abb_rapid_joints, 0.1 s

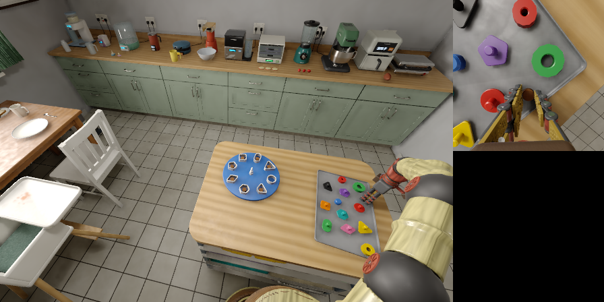R joints 25 52 18 57 1 52 -76, 721 -323 29, 1 0 -100, 77 -63 0, 23. Torso joints 307. Base. Camera 55 213 916, 62 22 -75, 33 -94 0
MoveAbsJ [25.3,52.2,18.2,57.2,0.6,51.8,-76.3], vmax, fine, tool0;
g_MoveTo 22.8;
Set_torso [306.6];
Set_base [0.0,0.0,0.0];

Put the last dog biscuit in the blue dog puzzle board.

MoveAbsJ [25.3,51.9,18.1,57.3,0.6,52.0,-76.3], vmax, fine, tool0;
g_MoveTo 20.7;
Set_base [0.1,0.3,0.0];
